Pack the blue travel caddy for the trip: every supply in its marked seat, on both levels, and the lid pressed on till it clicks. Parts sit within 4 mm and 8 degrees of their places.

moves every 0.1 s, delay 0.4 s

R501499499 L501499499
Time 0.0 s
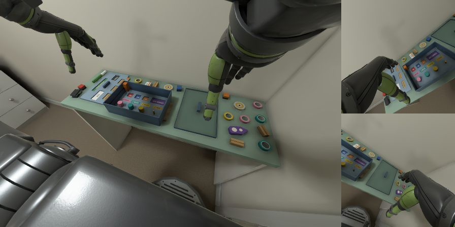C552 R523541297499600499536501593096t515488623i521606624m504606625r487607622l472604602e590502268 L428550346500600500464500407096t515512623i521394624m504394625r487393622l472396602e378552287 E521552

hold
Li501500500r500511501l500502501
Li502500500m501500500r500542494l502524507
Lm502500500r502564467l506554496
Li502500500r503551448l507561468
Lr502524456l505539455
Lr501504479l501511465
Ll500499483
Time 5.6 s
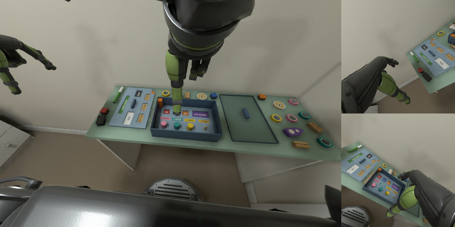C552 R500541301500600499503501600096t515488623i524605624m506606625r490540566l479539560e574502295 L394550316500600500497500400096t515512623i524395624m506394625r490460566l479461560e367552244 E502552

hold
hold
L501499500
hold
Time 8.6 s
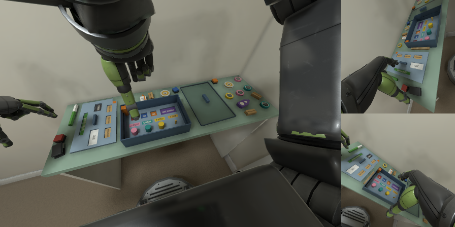C552 R480542298500600499473501596096t515488623i524605624m506606625r490540566l479539560e551502314 L394576296500600500451500413096t515512623i524395624m506394625r490460566l479461560e370570217 E485552

R524509515500500499500e534495493
R536512522500500498500t500513501i500487500m500488500e546501495 L502498500
R542514526501500498500t500512500i500490500m500488500e548514501
R544516529t500513500i500489500m500488500e548524504
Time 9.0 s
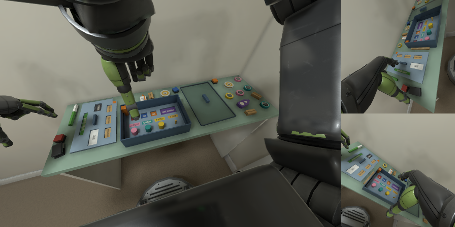C552 R480542298500600499473501596096t515488623i524605624m506606625r490540566l479539560e551502314 L394576296500600500451500413096t515512623i524395624m506394625r490460566l479461560e370570217 E485552

R544518529501500498500t500512500i500495500m500488500e549528502
R544517529t500504500i500495500m500495500
R544517529501500498500t500503500m500496500
R544517529501500497500t500503500i500497500l500500499
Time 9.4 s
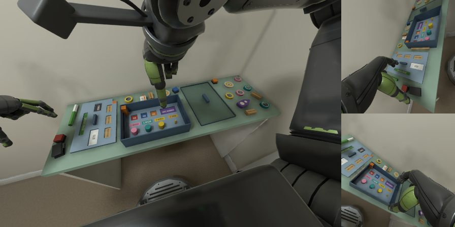C552 R493547307502600500473501596072t515503625i524588625m506591625r490540566l479539560e569503313 L394575296500600500452500413096t515512623i524395624m506394625r490460566l479461560e370570217 E485552

R544516528t501514498i499493499m500493498r500500497l500500498
R544516528500500498500t500504500i500498500m500497500r500500499l500500499
R545517529501500498500t500498500i500502500m500501500r500500501l500500501
R544517529501500498500l500500501
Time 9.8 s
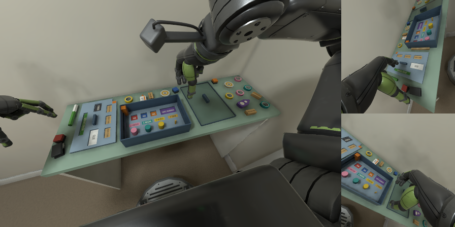C552 R511554319504600501473500596053t515512624i524580626m506581625r490540566l479539560e590517312 L394575296500600500452500413096t515512623i524395624m506394625r490460566l479461560e369570217 E485552

R544517529501500498500r500500501
R543517529501500498500
R543517528501500498500
R544517529501501498500
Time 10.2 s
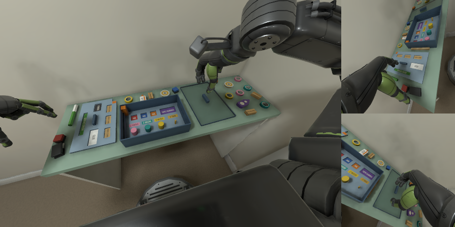C552 R530562332507600501473501596043t515519624i523577625m506577625r490540565l479539559e608531304 L394575296500600500452500413096t515512623i524395624m506394625r490460566l479461560e369570217 E485552

R543516529501501498500
R543516529501500497500
R543517528
R543517529501500498500
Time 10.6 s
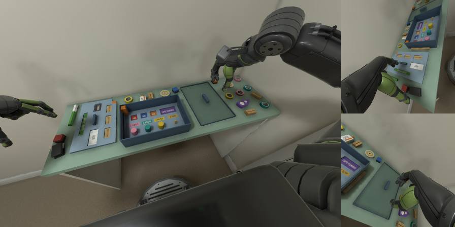C552 R548570344510600502473501596049t515515624i523579625m506579625r490540566l479539560e619542293 L394575296500600500452500413096t515512623i524395624m506394625r490460566l479461560e369570217 E485552

R543517529501500498500
R543517529501500498500
R543517529502500498500
R543517529502500498500
